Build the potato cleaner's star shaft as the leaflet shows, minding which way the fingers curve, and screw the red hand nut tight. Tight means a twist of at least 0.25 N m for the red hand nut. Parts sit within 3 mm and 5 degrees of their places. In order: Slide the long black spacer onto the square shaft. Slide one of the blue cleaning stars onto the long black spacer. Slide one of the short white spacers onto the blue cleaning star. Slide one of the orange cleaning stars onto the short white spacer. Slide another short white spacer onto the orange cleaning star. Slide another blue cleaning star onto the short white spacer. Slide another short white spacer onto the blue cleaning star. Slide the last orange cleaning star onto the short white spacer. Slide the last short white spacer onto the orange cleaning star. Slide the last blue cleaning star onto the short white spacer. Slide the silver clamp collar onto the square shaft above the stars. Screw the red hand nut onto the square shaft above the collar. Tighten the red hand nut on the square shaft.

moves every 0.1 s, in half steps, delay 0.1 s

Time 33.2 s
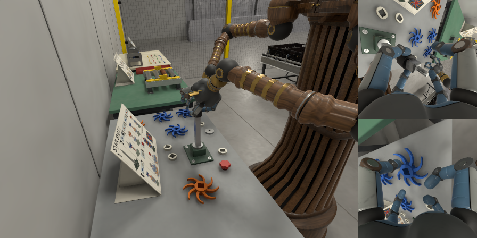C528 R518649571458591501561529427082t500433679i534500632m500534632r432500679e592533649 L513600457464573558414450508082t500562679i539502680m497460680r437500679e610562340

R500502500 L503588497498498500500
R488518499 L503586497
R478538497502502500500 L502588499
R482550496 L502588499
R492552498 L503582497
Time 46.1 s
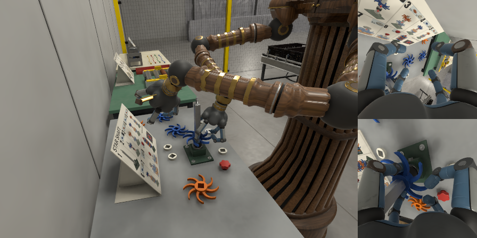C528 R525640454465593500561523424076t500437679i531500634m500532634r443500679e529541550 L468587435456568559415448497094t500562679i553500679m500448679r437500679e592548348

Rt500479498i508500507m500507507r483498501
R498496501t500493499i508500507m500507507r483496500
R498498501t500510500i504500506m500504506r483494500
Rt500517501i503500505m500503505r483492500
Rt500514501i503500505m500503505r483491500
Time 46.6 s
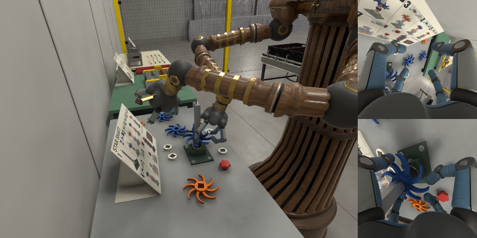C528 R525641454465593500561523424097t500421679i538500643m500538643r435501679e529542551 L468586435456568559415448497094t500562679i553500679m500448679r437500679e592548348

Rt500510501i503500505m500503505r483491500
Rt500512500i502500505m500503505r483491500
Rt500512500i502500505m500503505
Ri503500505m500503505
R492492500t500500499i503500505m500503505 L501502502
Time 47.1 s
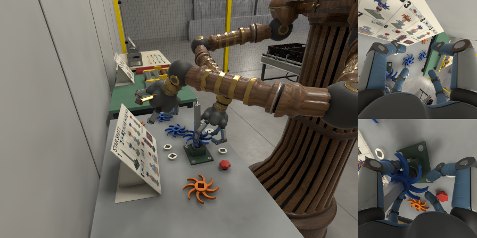C528 R526641454465594500561523425083t500440679i543500652m500543651r434499679e529542550 L468586435456568559415448497094t500562679i553500679m500448679r437500679e592548348

R496478501t500490500i503500504m500503504r483493500 L506520501498498501500
R502464500t500482499i504500504m500503504r483494500 L513544499493494502500e509512496
R504458501 L517572496486486505500e517512490
R509460504500502502500t500501500i504500504m500503504r507501499 L522594495482480508500e519518490
R535470508500496502500i503500504m500504504r513506499 L526610494484480506500e522536495
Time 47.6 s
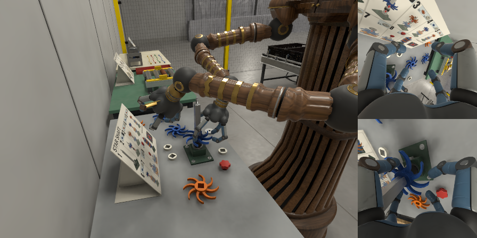C528 R526635454464593500561523424102t500425678i548500658m500547658r420494679e528538551 L470599434451571551416446494094t500562679i553500679m500448679r437500679e596551346

R556476515497492505500i503500504m500504504 L529618492488486505500e522552501
R560482533496488507500i503500504m500504504r503502500 L531624491500500500500e525566506
R553486554498484510500i504500504m500504504 L534622496509512496500e526572510
R525490574497480512500i504500504m500504504e504474569 L539604507514518493500
R495494591497478512500i504500504m500504504e511466599 L544578521516518492500
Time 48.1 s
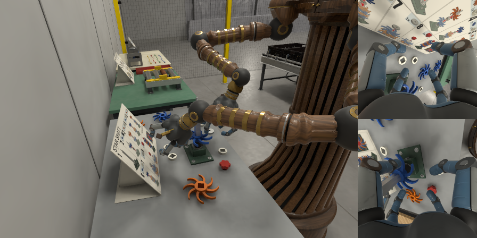C528 R539629462458591493567526431102t500432679i554501665m500554665r433500679e529533560 L478632432449571549417445494094t500562679i553500679m500448679r437500679e604568346

R457496603496472516500i504499503m500504503e523458627 L541548528514514495500
R430500604495468519500i505499503m500504503e534452648 L533526526507508498500
R411502598493466519500i505500503m500504503e548448649 L519510515
R399502587493464521500i505500503m500504503e556450635
R389504576493464521500i504500503m500505503
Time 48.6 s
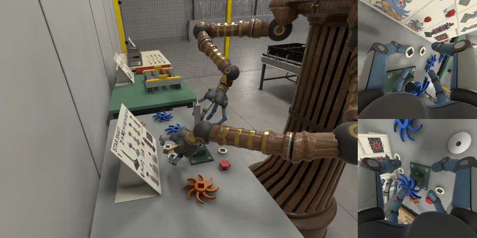C528 R522629488448582476579536451108t500432679i561500670m500560670r433500679e539520597 L486641437456568559415448497094t500562679i553500679m500448679r437500679e608575348

R383506567493466521500i504500503m500505503
R376504553493468519500i505500503m500505503
R375504542494470517500i505500503m500505503
R384504530495476513500i505500502m500505502
R399502519495484511500i505500502m500505502
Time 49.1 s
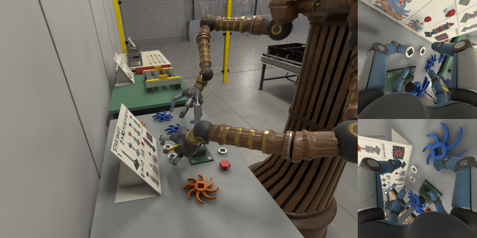C528 R490631502446571456584548474117t500432679i569500675m500568675r433500679e549516613 L486642437456568559414448497094t500562679i553500679m500448679r437500679e608575348

R422498508i506500502m500505502
R448498502499498504500i505500502m500505502
R474496498i505500502m500505502
Ri505500502m500505502
Rm500504501
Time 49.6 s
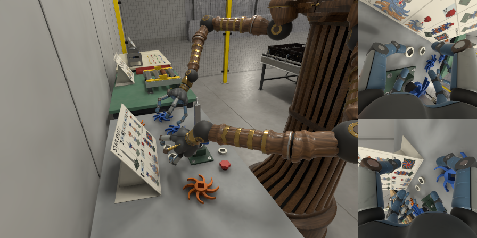C528 R474631504446569451583551479125t500432679i577500678m500577678r433500679e548516611 L486642437457568559414448497094t500562679i553500679m500448679r437500679e608575348

hold
hold
hold
R500500498
R501500496
hold
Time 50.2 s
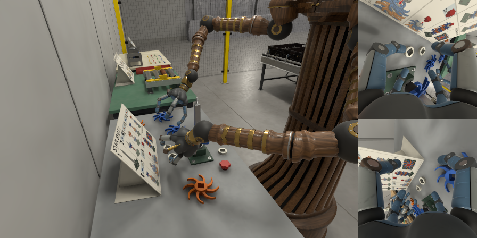C528 R474631504445568452583551478127t500432679i580500679m500579679r433500679e547517611 L486642437457568559414448497094t500562679i553500679m500448679r437500679e608575348

hold
hold
L498510516
L492524533
L486534542
L482536541500500500500
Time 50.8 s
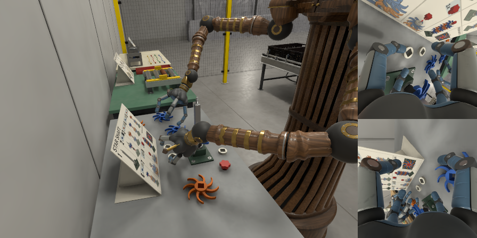C528 R474631503445568452583551478127t500432679i580500679m500579679r433500679e547517611 L484646443457568559414448497094t500562679i553500679m500448679r437500679e604577352

L483534537
L485528529
L489524522
L490518514
L496510507
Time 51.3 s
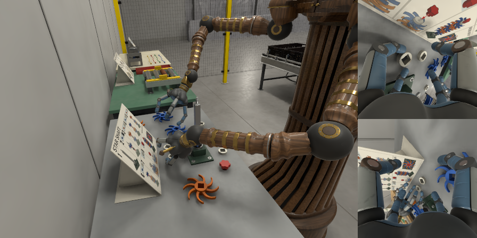C528 R474631503445568452583551478127t500432679i580500679m500579679r433500679e547516611 L480654450457568559414449497094t500562679i553500679m500448679r437500679e600581359

hold
hold
hold
Li490500500m500510500
hold
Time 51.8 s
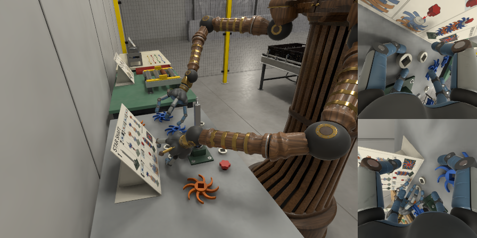C528 R474631503445568452583551478127t500432679i580500679m500579679r433500679e547517611 L479655451457568559414448497092t500562679i550500679m500450679r437500679e599582360

Li490500500m500510500
Li492500499m500508499
Li490500499m501511498
Li490498499m503512498
Li489496499m505512498
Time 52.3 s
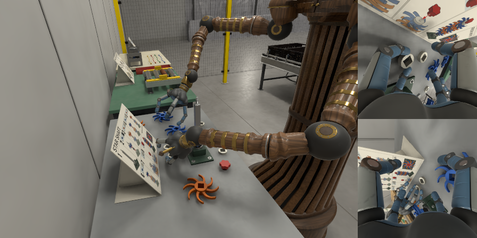C528 R474631503445568452583551478127t500432679i580500679m500579679r433500679e547517611 L479655451457568559414448497081t500562679i541503680m497461680r437500679e599582360

Li487492497m508513496
Li485489495m510513495
Li486488494m512512494
hold
hold
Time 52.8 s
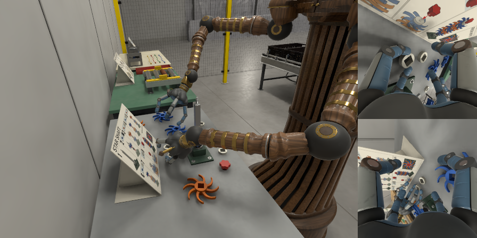C528 R474631503445568452583551478127t500432679i580500679m500579679r433500679e547517611 L479655451457568559414448497081t500562679i540503681m498461680r437500679e599582360

L502484499e492490498
L501472494e492484492
L495474476e496486491
L494478455498498500500
L497464434496494499500
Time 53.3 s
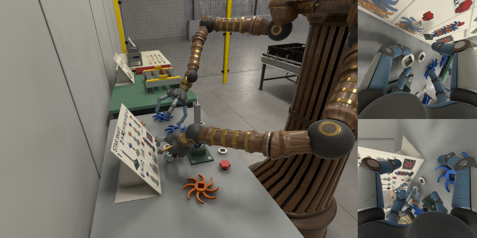C528 R474631504445568452583551478127t500432679i580500679m500579679r433500679e547517611 L479651447457569558414448497082t500562679i540503681m498461680r437500679e599579358

L503444420494490501500
L515420421490488500500e521438445
L528400433488486499500e522424442
L536386451488482499500e526422444
R502498500 L544382470490476500500
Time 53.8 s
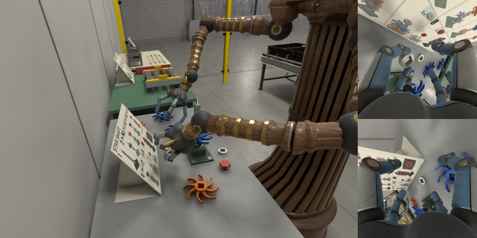C528 R474631503445568452583551478127t500432679i580500679m500579679r433500679e547517611 L483628426449573545415448490082t500562679i540503681m499461680r437500679e608562341

L548382487492470500500
L554382499493466502500
L557382512495464503500
L556384522499462504500
L557388536503466505500
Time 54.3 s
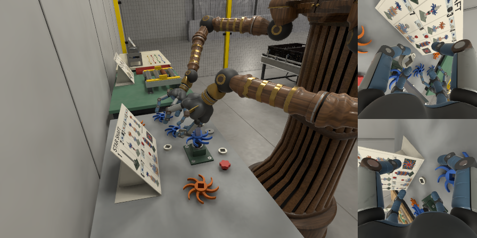C528 R474631503445568452583551478127t500432679i580500679m500579679r433500679e547517611 L497596425436574523424445466082t500562679i540503681m499461680r437500679e613551334

L559392547505468505500
L562400560507470506500
L560410574509474504500
L557426590510478502500
L551446603510480502500
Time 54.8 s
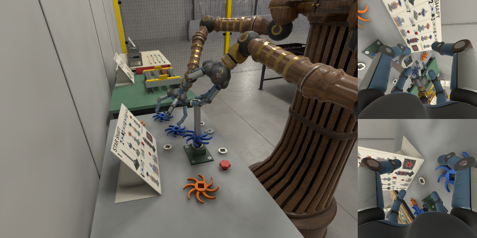C528 R474631503445568452583551478127t500432679i580500679m500579679r433500679e547517611 L512570442428569510439445443082t500562679i540503681m499461680r437500679e601544341

L539472604510484502500
L529494595508488500500
L520506573504490499500
L513510548502494500500
L507508524
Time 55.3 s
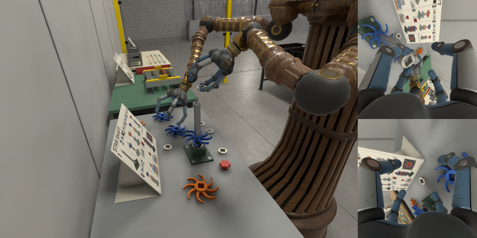C528 R474631504445568452583551478127t500432679i580500679m500579679r433500679e547516611 L519568463427568506446448433082t500562679i540503681m499461680r437500679e581544359

L505502505500500500500
hold
hold
L490500483500498500500
L477500466500496500500
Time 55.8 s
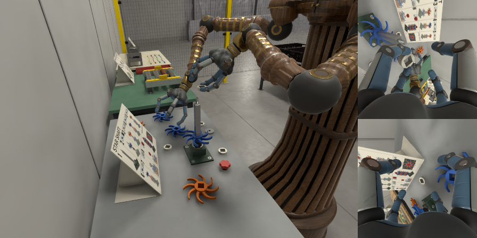C528 R474631504445568452583551478127t500432679i580500679m500579679r433500679e547516611 L518569463427568505447448433082t500562679i540503681m499461680r437500679e581544359

L473504457500496498500
L477508459500494498500
L486518474500492498500
L495528488500494500500
L501530496500496500500
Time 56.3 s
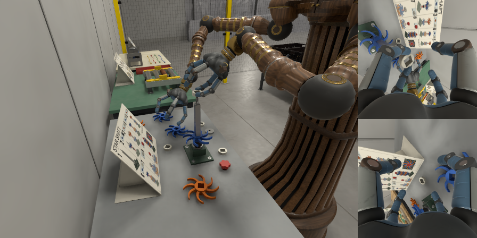C528 R474631503445568452583551478127t500432679i580500679m500579679r433500679e547516611 L512573455428569501450449430082t500562679i540503681m499461680r437500679e585547355

L502530499
L502528499
L504528499
L504524499
L502522499
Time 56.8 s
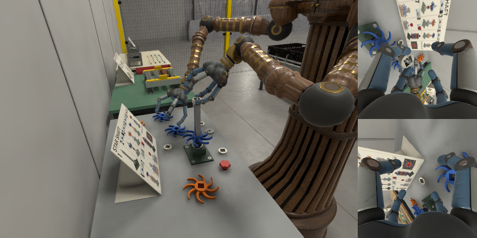C528 R474631504445568452583551478127t500432679i580500679m500579679r433500679e547516611 L512581455428569501450449430082t500562679i540503681m499461680r437500679e587552355

L502522499
L502526499
L502542499
L502558499e513526499
L502572499
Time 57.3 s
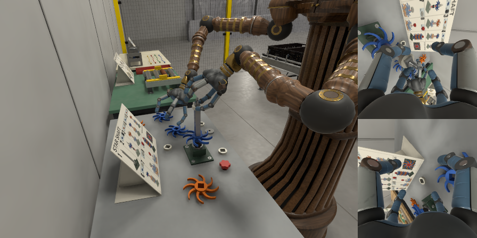C528 R474631504445568452583551478127t500432679i580500679m500579679r433500679e547516611 L512592455428569501450449430082t500562679i540503681m499461680r437500679e589557355

L502580499
L504584499
L504584499
L502582499
L502578499
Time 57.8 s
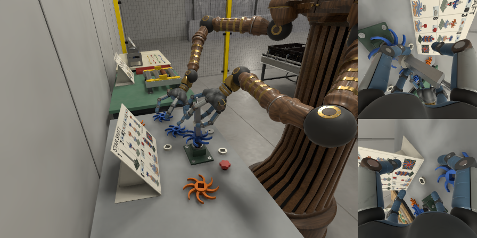C528 R474631504445568452583551478127t500432679i580500679m500579679r433500679e547516611 L512613455428569501450449430082t500562679i540503681m499460680r437500679e593567355

L504564499
L504544499
L502522499
hold
Li497496498m502503499
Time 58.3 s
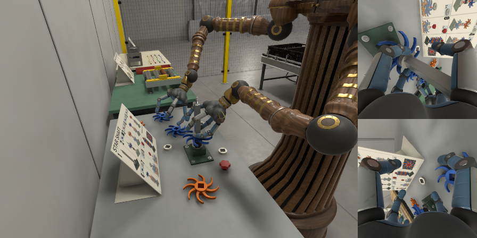C528 R474631504445568452583551478127t500432679i580500679m500579679r433500679e547516611 L512625455428569501450449430082t500562679i540503680m499461679r437500679e597574356

Li495493497m503504499
Li508496498m502491499
Lm503493498
Li510497500m504493498
Li512501502m501489500
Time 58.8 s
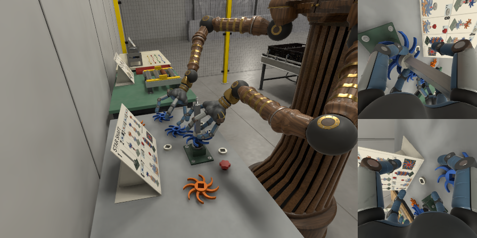C528 R474631503445568452583551478127t500432679i580500679m500579679r433500679e547517611 L512626455428569501450449430088t500562679i548500678m501454678r437500679e597574356

Li506502501m499493501
Li501501500m499496501
hold
Li498499499
Lm500501500
Li500499500
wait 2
L515490499
L527480498
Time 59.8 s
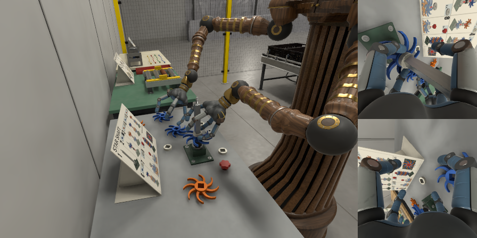C528 R474631504445568452583551478127t500432679i580500679m500579679r433500679e547516611 L512625455428569501450449430094t500562679i552500679m500448679r437500679e597574356

L541470500
L550464498499500498500
L558460498499500494500
L562460498500498492500
L554470499499498494500
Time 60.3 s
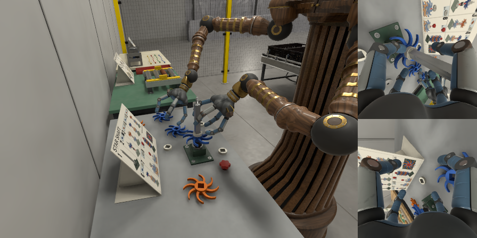C528 R474631504445568451583551478127t500432679i580500679m500579679r433500679e547517611 L525616454430571501449451430094t500562679i552500679m500448679r437500679e599572353

L538482497499500496500
L521492497
L508496500
hold
hold
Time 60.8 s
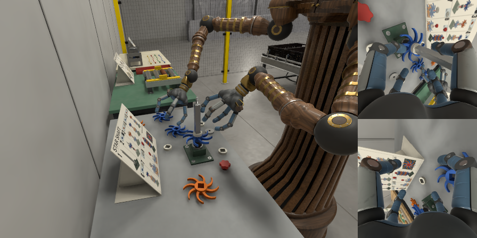C528 R474631503445568452583551478127t500432679i580500679m500579679r433500679e547517611 L532613454432573501448452430094t500562679i552500679m500448679r437500679e599571352

hold
Lt500491503i497499503m500504503r505499503
Lt500463504i494498507m500508508r513498508
Lt500438496i486496508m499515509r521497509
Lt500425479i479496506m499518507r528498506
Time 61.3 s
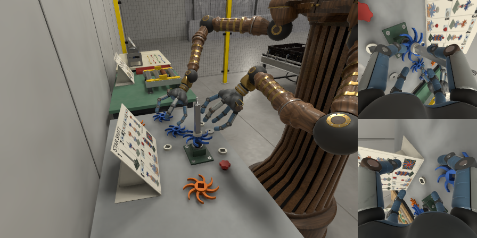C528 R474631503445568452583551478127t500432679i580500679m500579679r433500679e547516611 L532613454432573501448452430052t500525683i548498686m500453687r447498687e599571352

Lt500447477i486497503m499514503r518498503
Lt500473483
Lt500495496i496499500m500505499r505500500
Lt500503502i494501496m500512494r507501496
Lt500509507i492503482m501509482r509502482
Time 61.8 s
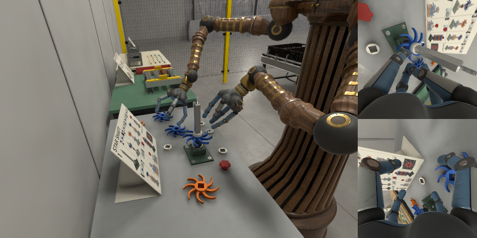C528 R474631504445568452583551478127t500432679i580500679m500579679r433500679e547516611 L532613454432573501448452430000t500476663i531495689m499469689r468497689e599571352

Lt500514510i497504460m501503460r503503460
Lt500519512i504504452m501498449r496503451
Lt500518511i511502468m501498458r489501467
Lt500514509m500501473
Lt500508505i506500497m500495494r494500497
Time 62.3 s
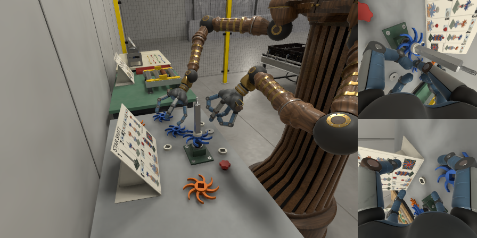C528 R474631504445568452583551478127t500432679i580500679m500579679r433500679e547516611 L532613454432573501448452430007t500495676i531500637m500468634r469500636e599571352

Li504500496m500497498r497500496
Lt500512504i502500496r507500502
Lt500513505r507500502
Lt500514505r500500505
Lt500514504r495500506
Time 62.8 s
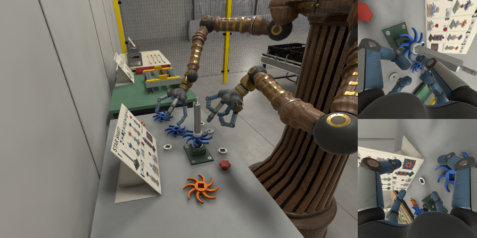C528 R474631504445568452583551478127t500432679i580500679m500579679r433500679e547516611 L532613454432573501448452430026t500512683i534500632m500466632r472500637e599571352

Lt500514503r495500506
Lt500514503r497500506
Lt500514502r497500505
Lt500514502r497500505
Lt500514501r497500505
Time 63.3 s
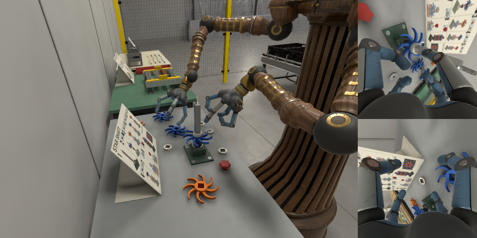C528 R474631504445568452583551478127t500432679i580500679m500579679r433500679e547516611 L532613454432573501448452430049t500535687i534500632m500466632r465500647e599571352

Lt500514500r498500505
Lt500514500r498500505
Lt500514499r498500505
Lt500514498r497500505
L505502497t500514498r497500505
